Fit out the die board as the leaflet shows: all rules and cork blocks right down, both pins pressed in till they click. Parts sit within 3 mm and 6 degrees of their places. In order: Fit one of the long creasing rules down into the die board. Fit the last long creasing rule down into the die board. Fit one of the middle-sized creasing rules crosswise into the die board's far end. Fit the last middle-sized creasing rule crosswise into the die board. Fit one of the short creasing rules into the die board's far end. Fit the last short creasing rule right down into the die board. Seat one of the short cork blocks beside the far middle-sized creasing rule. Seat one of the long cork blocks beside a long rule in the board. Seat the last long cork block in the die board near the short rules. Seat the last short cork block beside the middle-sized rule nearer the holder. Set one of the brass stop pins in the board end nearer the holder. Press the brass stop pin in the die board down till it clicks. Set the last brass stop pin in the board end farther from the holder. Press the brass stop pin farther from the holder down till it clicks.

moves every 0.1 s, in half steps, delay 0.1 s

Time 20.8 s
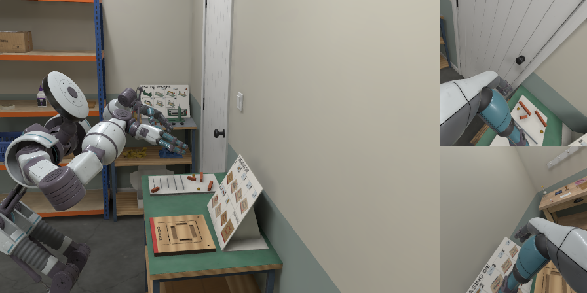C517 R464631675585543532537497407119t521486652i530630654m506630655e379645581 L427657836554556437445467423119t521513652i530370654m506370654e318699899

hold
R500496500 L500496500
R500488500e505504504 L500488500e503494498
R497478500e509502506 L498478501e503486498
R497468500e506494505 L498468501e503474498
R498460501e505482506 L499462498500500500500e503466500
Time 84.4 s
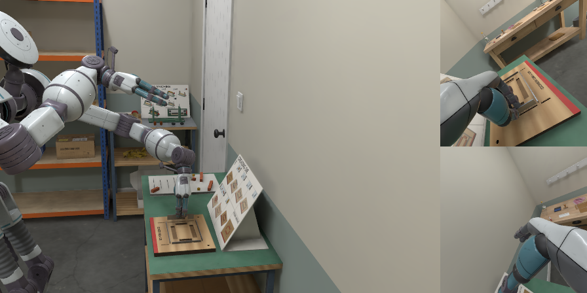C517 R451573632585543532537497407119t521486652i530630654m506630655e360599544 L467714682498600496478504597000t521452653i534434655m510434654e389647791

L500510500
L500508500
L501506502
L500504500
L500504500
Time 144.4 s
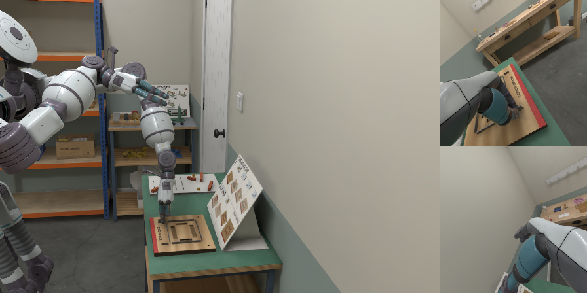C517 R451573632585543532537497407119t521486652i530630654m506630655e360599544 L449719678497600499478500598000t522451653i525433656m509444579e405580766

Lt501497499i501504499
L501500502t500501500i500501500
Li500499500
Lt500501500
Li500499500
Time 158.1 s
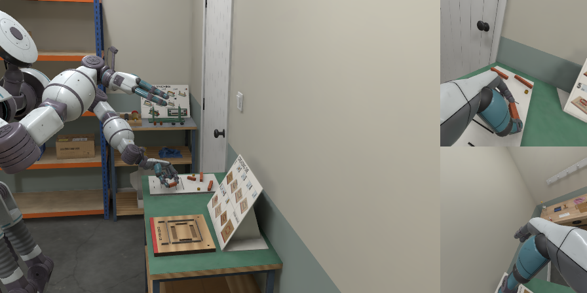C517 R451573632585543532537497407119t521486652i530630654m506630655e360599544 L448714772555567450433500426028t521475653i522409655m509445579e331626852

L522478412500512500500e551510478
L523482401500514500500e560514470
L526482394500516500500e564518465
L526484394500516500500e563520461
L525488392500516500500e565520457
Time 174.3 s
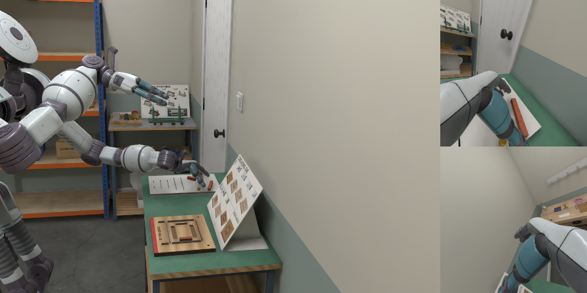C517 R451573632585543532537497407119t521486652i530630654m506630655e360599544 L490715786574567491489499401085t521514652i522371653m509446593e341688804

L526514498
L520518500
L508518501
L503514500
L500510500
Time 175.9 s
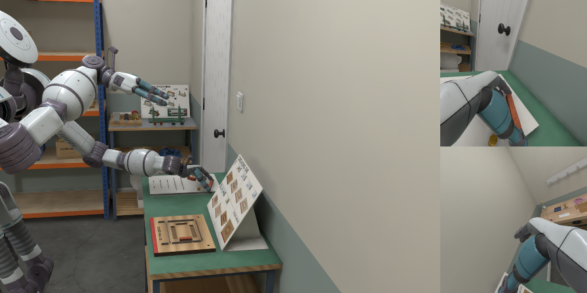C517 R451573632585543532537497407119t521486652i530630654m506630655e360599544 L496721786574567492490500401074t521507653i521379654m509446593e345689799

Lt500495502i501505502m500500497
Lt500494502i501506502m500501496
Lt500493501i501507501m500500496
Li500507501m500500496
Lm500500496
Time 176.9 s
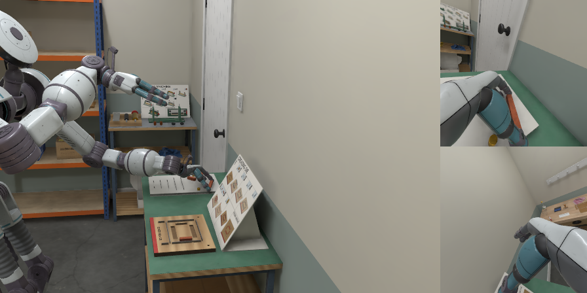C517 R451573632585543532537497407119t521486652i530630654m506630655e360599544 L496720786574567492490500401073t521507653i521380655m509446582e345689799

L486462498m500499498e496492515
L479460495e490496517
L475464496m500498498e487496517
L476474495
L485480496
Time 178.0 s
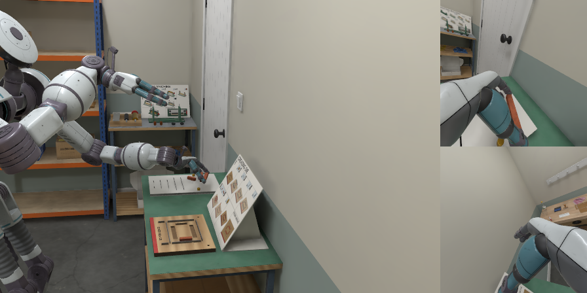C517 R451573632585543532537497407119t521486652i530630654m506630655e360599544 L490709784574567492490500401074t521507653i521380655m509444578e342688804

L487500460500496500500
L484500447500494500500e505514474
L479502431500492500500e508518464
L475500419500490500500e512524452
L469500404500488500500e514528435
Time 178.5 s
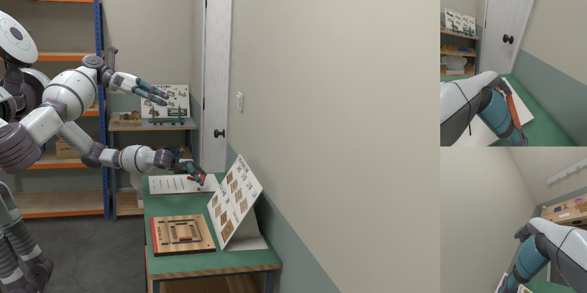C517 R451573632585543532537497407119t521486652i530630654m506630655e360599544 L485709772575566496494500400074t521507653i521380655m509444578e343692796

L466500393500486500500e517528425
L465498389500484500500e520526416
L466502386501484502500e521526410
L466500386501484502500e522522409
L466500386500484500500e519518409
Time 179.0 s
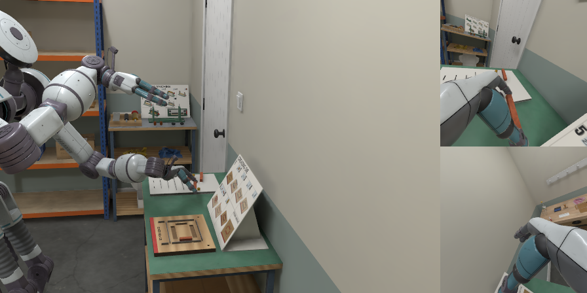C517 R451573632585543532537497407119t521486652i530630654m506630655e360599544 L476709745574567505507500400074t521507653i521380655m509444578e347699775

L466500393500486500500e516514411
L470500403500488500500e515510416
L474502415501488502500e512506426
L478504427501490502500t501493502e511504434
L482504441500492500500e506502448
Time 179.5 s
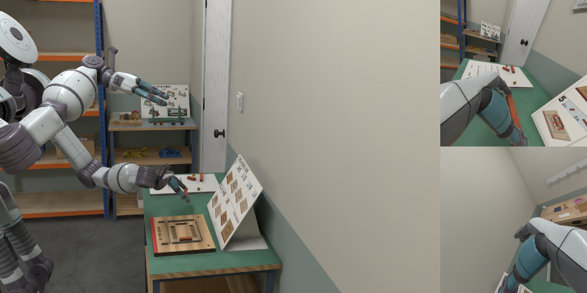C517 R451573632585543532537497407119t521486652i530630654m506630655e360599544 L468709722574566513517500401074t521507653i521380655m509444578e350702759

L486506454e501502462
L489504468e501502474
L492506479e500502483
hold
L500502497
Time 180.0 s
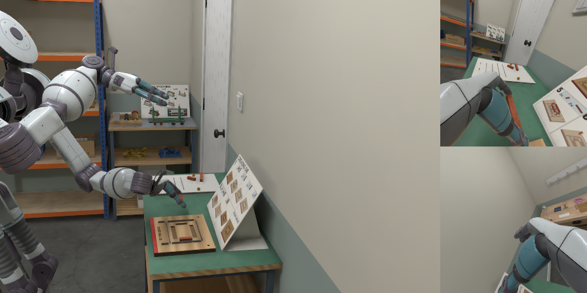C517 R451573632585543532537497407119t521486652i530630654m506630655e360599544 L464710711573566516521500402074t522507654i521380655m509444578e350702749

hold
hold
hold
B501497500
B502492500
B504487500
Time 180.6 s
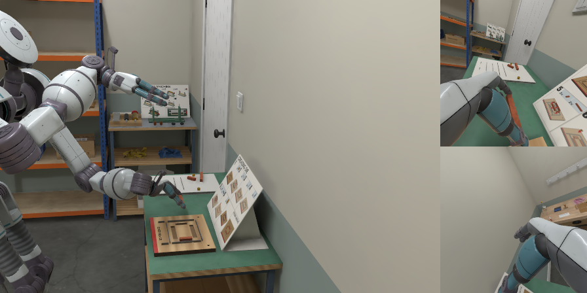C517 R451573632585543532537497407119t521486652i530630654m506630655e360599542 L464710710573566515521500402074t522507654i521380655m509444578e350702748

B506481500
B508476500
B510471500
L500500497 B511468500
L500500497500498500500 B511465500
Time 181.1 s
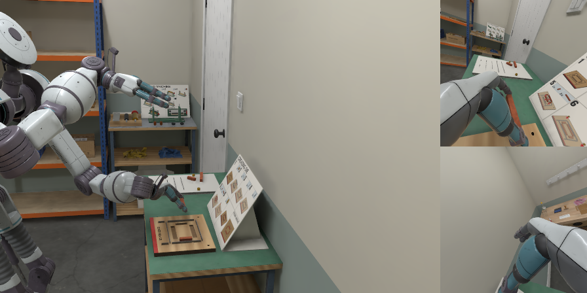C517 R454573622585543532537497407119t521486652i530630654m506630655e363599533 L467710700573566515520500402074t522507654i521380655m509444578e353702739

B511463500
B512462500
B513462501
B512462501
B512464500
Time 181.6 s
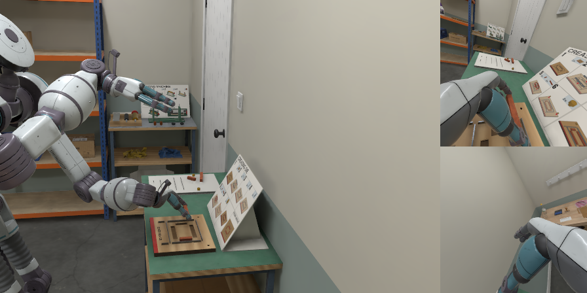C517 R459573602585543532537497407119t521486652i530630654m506630655e369599514 L473710681573566516521500402074t522507654i521380655m509444578e359702719

B511466500
B510470500
B508473500
B507478500
B505483500
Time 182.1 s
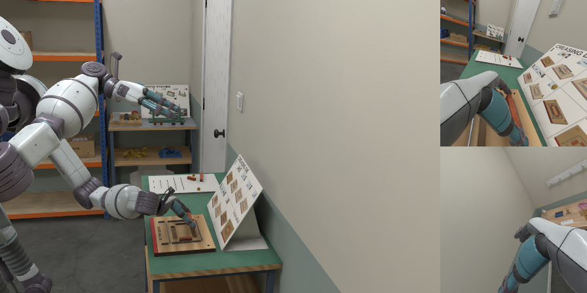C517 R464573585585543532537497407119t521486652i530630654m506630655e374599497 L478710664573566516522500402074t522507654i521380655m509444578e364702702

B504489500
B502495500
hold
hold
hold
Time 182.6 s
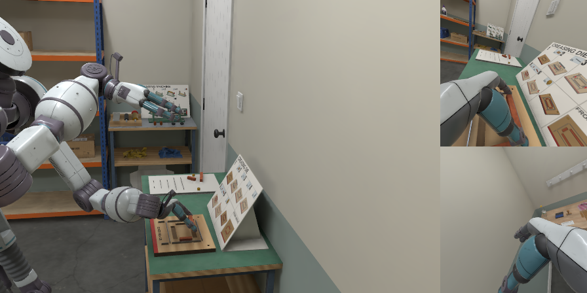C517 R466573580584543532537497407119t521486652i530630654m506630655e375599492 L479710659573566516522500402074t522507654i521380655m509444578e365702697

hold
hold
Lt499493501
hold
hold
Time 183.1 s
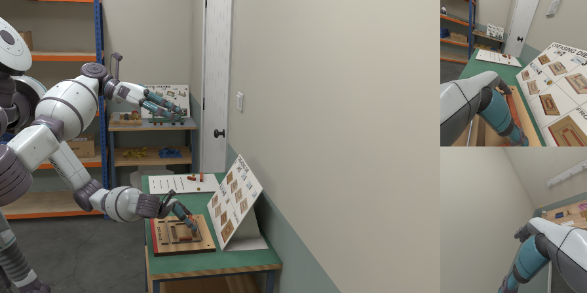C517 R466573580585543532537497407119t521486652i530630654m506630655e375599492 L479710659573566516521500402074t522507654i521380655m509444578e365702697

hold
hold
L505506504
L509512508
L510516510500502500500
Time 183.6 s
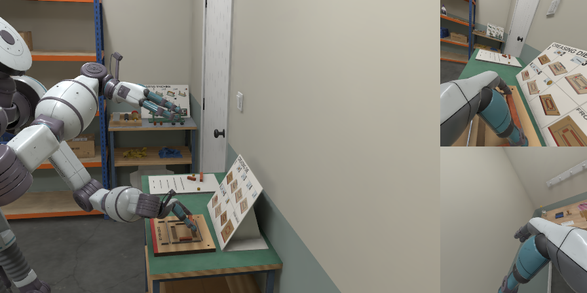C517 R466573581585543532537497407119t521486652i530630654m506630655e375599492 L479711659573566516521500402074t521507653i521380655m509444578e365702697

L508514507
hold
hold
L500500500500500503500
hold
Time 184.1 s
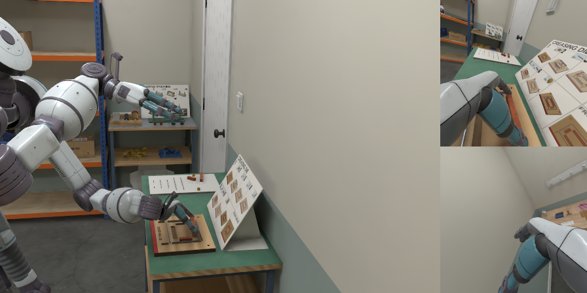C517 R466573581585543532537497407119t521486652i530630654m506630655e375599492 L481713661573566516521500402074t521507653i521380655m509444578e365702698

L500500500500500500500
hold
L500500500
hold
hold
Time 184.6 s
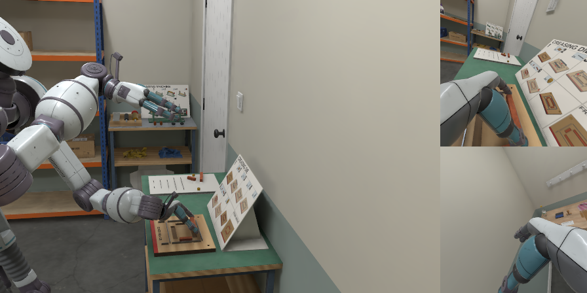C517 R466573581585543532537497407119t521486652i530630654m506630655e375599492 L481713661573567515521500402074t521507653i521380655m509444578e365702698

Lt501493501
hold
hold
L500502500
L500506503498498504500
L499510506499498506500
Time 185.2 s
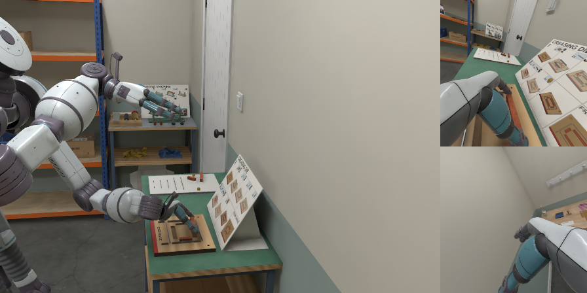C517 R466573581585543532537497407119t521486652i530630654m506630655e375599492 L481714661573567515521500402074t522506653i521380655m509444578e365702698

L499510506499498506500
L499510506
L500510503
L500512500
L500512500
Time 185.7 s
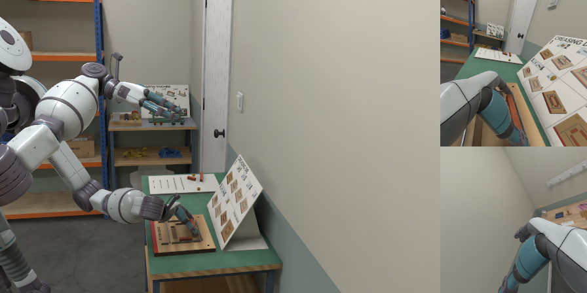C517 R466573581585543532537497407119t521486652i530630654m506630655e375599492 L481717662570570516522500402074t522506653i521380655m509444578e365703697

L500510500
L500508500
L500508500
L500506500
L500506500
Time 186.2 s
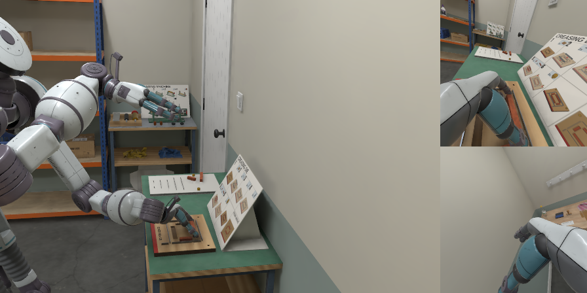C517 R466573581585543532537497407119t521486652i530630654m506630655e375599492 L481719662570569516522500402074t522506653i521380655m509444578e364703697

L500506500
L500506500
L500506500
L500506500e504498502
Le504498502
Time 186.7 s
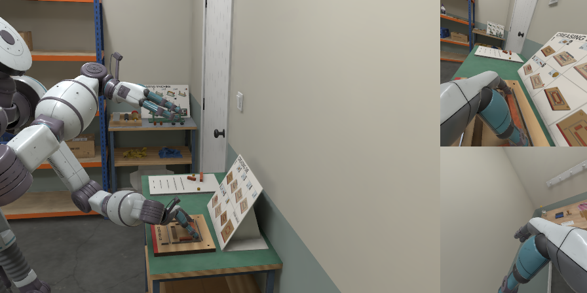C517 R466573581585543532537497407119t521486652i530630654m506630655e375599492 L481720662570569516522500402074t522506653i522380655m509444578e363703696

L500504500
hold
hold
L500502500t499496501i500504501
L500500500t500499500i500501500
L500498500t500501500i500499500
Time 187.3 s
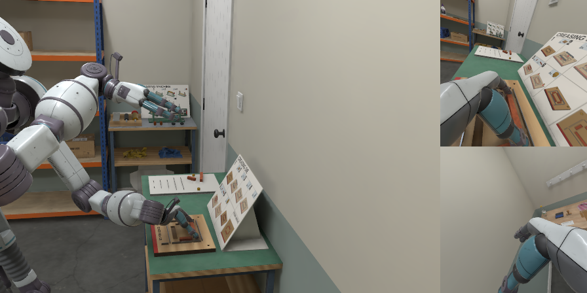C517 R466573581585543532537497407119t521486652i530630654m506630655e375599492 L481720662570569516522500402075t523507653i522379655m509444578e364703697

hold
Lt500501500i500499500
Lt500501500i500499500
Lt500504499i500496499
Lm500500502
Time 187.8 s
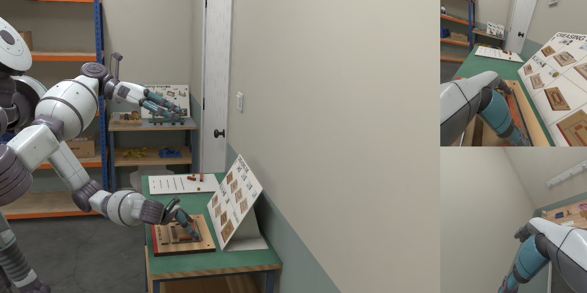C517 R466573581585543532537497407119t521486652i530630654m506630655e375599492 L481720662570569516522500402078t523509653i522377654m509444578e364703697

Lt499502500m500501507
Lm500502509
Li500499500m500502509
Lm500500507
Lm500500505
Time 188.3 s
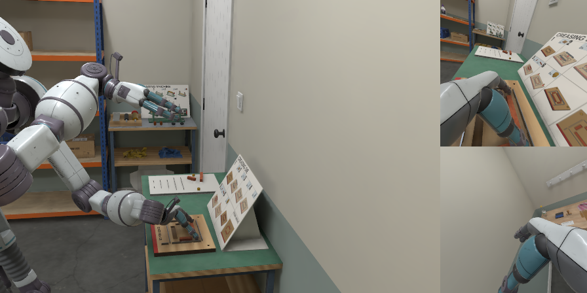C517 R466573581585543532537497407119t521486652i530630654m506630655e375599492 L481720662570569516522500402081t522511653i522373654m509446589e364703697

hold
L500498500t500499500i500501500
L500490500t500502499i500498499
L500478503i500497499
L500468513
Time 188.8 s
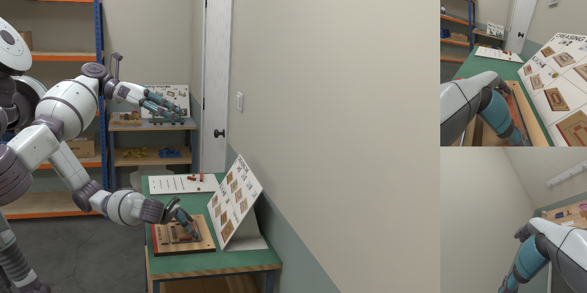C517 R466573581585543532537497407119t521486652i530630654m506630655e375599492 L481719662570569516522500402082t522512652i522373653m509446592e364703697

L499466528498500501500
L498470554e501496544
L498476574500502503500e492498563
L496480592e480502570
L495484601500504503500e461512551
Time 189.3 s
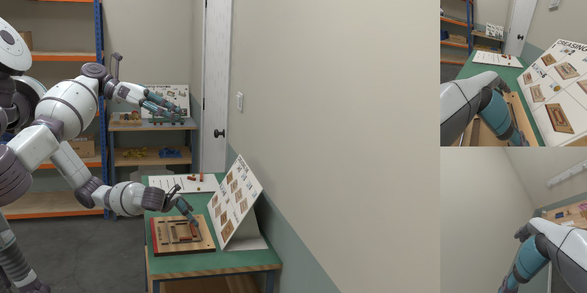C517 R466573580585543532537497407119t521486652i530630654m506630655e375599492 L480711674569571515521500402084t522513652i522371653m509446592e364702705

L494484606e446522535
L494486609501504502500e446520535
L492490610501504502500e456508555
L494490614500504500500e466496572
L494492614500504500500e469492575
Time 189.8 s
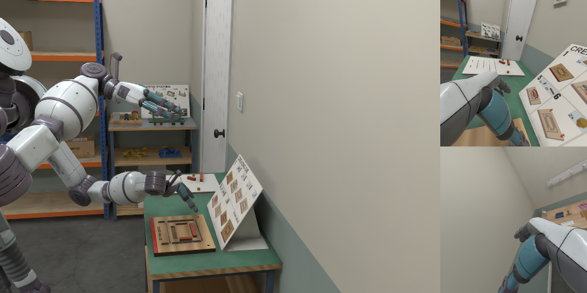C517 R466573580585543532537497407119t521486652i530630654m506630655e375599492 L479708702568572512517500402084t522513652i522371653m509446592e353706718

L493494612501504502500e469490575
L494494609501504502500e469486573
L494494609500504503500e468482571
L492496610e467480569
L493496612498504501500e467478569
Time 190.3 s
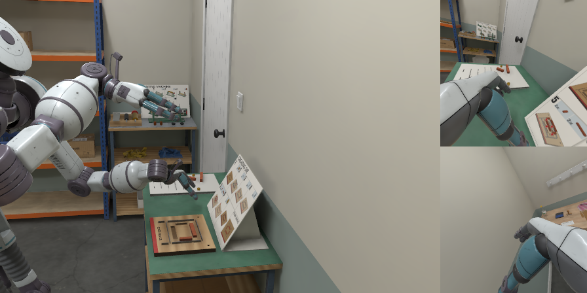C517 R466573581585543532537497407119t521486652i530630654m506630655e375599492 L478706730567573509514500401084t522513652i522371653m509446592e345702737

L493498612501504502500e466478568
L493498612501504502500e468476564
L495498611500504503500e468472561
L493500612e470470560
L493500612500504500500e468470558
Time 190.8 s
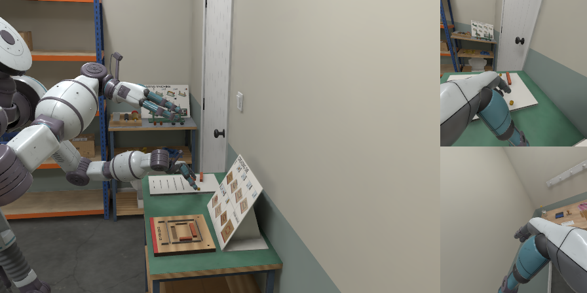C517 R466573581585543532537497407119t521486652i530630654m506630655e375599492 L477706759566575506510500401084t522513652i522371653m509446592e337696754

L492504610500504503500e469470555
L495502611500504503500e474468552
L493502612501504502500e474466549
L492508610501504502500e473468545
L492506608500504500500e478468541
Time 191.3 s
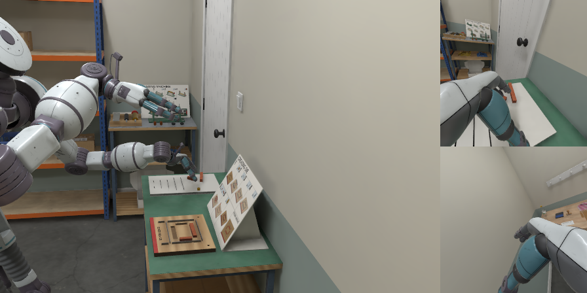C517 R466573581584543532537497407119t521486652i530630654m506630655e375599492 L475707788565576504506500400084t522513652i522371653m509446592e330688768

L492510600498502501500e483470535
L493514592500502503500e487474530
L497514580501502502500e491478524
L498518564501502502500
L498524544
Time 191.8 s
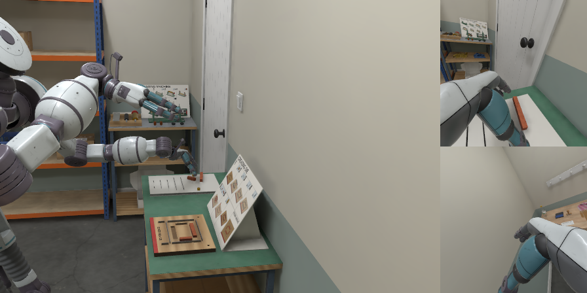C517 R466573581585543532537497407119t521486652i530630654m506630655e375599492 L474710812564577502503500400084t522513652i522371653m509446593e326680777

L497526527
L497528512
L500520503
L499512498
hold
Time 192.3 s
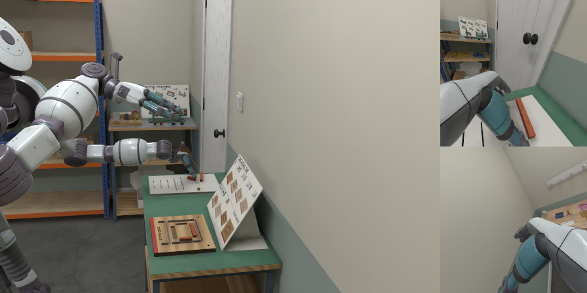C517 R466573581585543532537497407119t521486652i530630654m506630655e375599492 L474716817564577502503500400084t522513652i522371653m509446593e326681777

L500500500
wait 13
L500500500500502500500
L507500500
L517502500
L527502500
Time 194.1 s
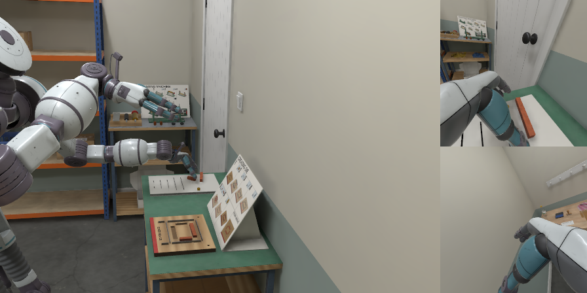C517 R466573581585543532537497407119t521486652i530630654m506630655e375599492 L475716816564577501503500400084t522513652i522371653m509446592e326681777

L533504498e530498493
L530508497502500499500
L524512499
L513514498
L504512499499502498500
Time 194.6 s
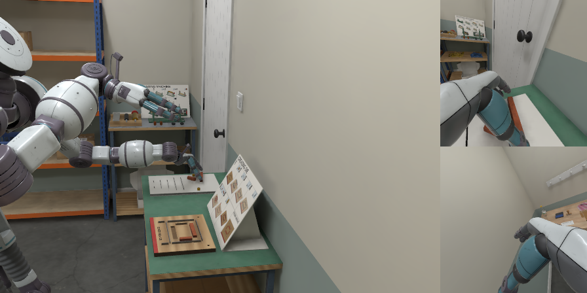C517 R466573581585543532537497407119t521486652i530630654m506630655e375599492 L482718816564577502503500400084t522513652i522371653m509446593e334681774

L498512501
L498508501
L500508500
hold
hold
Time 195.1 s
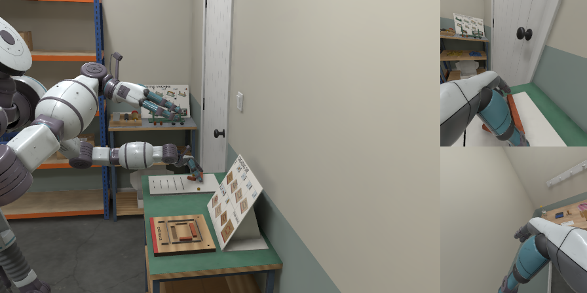C517 R466573581585543532537497407119t521486652i530630654m506630655e375599492 L482720816564576501502500400084t522513652i522371653m509446592e333682774

hold
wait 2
Lt499496502i499506502
Lt499490502i499510502
Li500510501
hold
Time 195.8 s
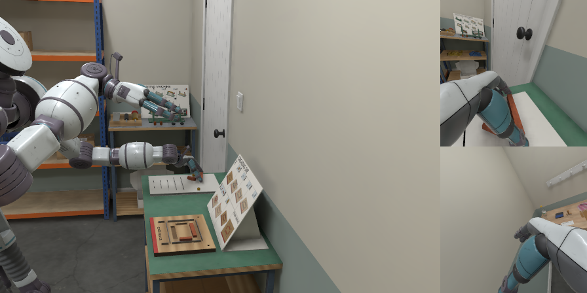C517 R466573581585543532537497407119t521486652i530630654m506630655e375599492 L482720816564576501502500400074t521507653i521379654m509446592e333682774

Lt500498501i500502501
Lt500494501i500505502m500500497
Li500507502m500501496
Lt500493501m500500496
Li500508501m500500496
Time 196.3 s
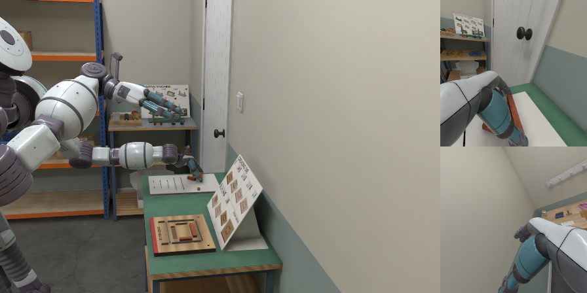C517 R466573581585543532537497407119t521486652i530630654m506630655e375599492 L482720816564576501502500400072t521505653i521380655m509446589e333682774

Lt500493501m500500496
Lm500500496
hold
L500494500m500500496
L500482500
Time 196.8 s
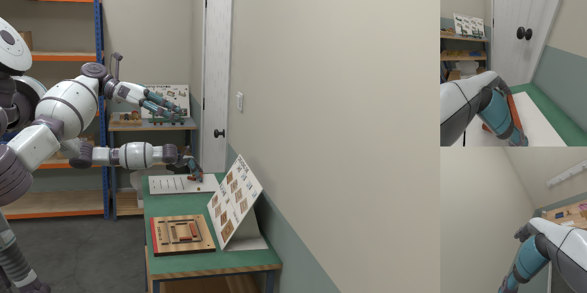C517 R466573581585543532537497407119t521486652i530630654m506630655e375599492 L482720816564576501502500400072t521506653i521380655m509446584e333682774

L498470491m500500497
L497462480m500499498
L495464456500498500500e496500501
L491470434m500498498e494508492
L489480411501496502500e494520482
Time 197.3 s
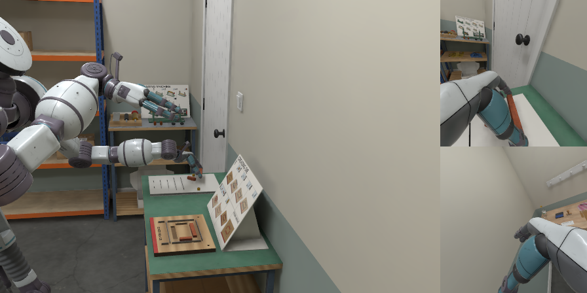C517 R466573581585543532537497407119t521486652i530630654m506630655e375599492 L481712810565576502503500400073t521506653i521380655m509445580e333681774

L488484397e498528474
L488486387500496500500e501530467
L488486387e505530464
L489488384498496501500e510530460
L487494385e512532456
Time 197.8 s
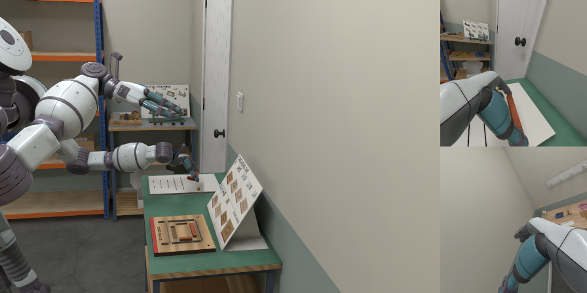C517 R466573581585543532537497407119t521486652i530630654m506630655e375599492 L478708784565576504506500400074t521506653i521380655m509444578e332688768

L489492384500496500500e516532454
L489494384500496500500e519530451
L488498382e521530447
L489494384498496501500e524528445
L487496385e524528442
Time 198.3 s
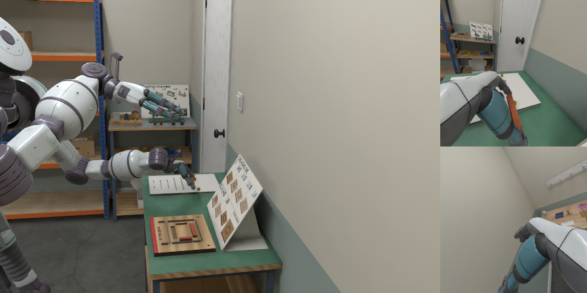C517 R466573581585543532537497407119t521486652i530630654m506630655e375599492 L474706754565576506509500400074t521506653i521380655m509444578e335696756

L489496384500496500500e526528438
L489498384500496500500e527526435
L488498382500496500500e528524434
L488500382e527522433
L488502382500496503500e528520430
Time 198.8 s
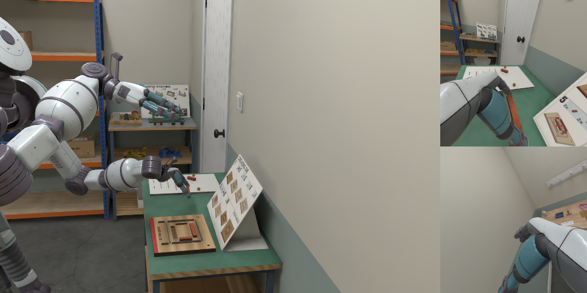C517 R466573581585543532537497407119t521486652i530630654m506630655e375599492 L470705725564576508513500401074t521506653i521380655m509444578e341702741

L489500384498496501500e528518424
L489500384500496500500e517528398
L487506385500496500500e502536372
L487504385500496500500e499530371
L487504385500496500500e502518389
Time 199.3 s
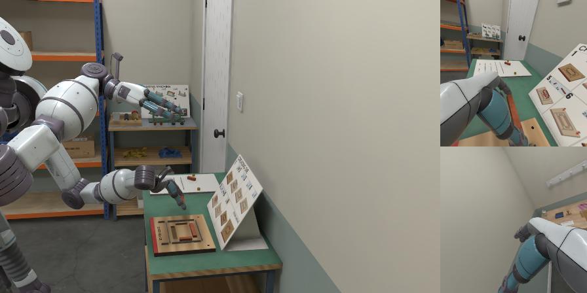C517 R466573581585543532537497407119t521486652i530630654m506630655e375599492 L466706693564576510517500401074t521506653i521380655m509444578e345711710

L487508385500496500500e508508407
L488512392500496500500e509502421
L489512401e509498431
L490514413500498500500e508498440
L492516426e505498446
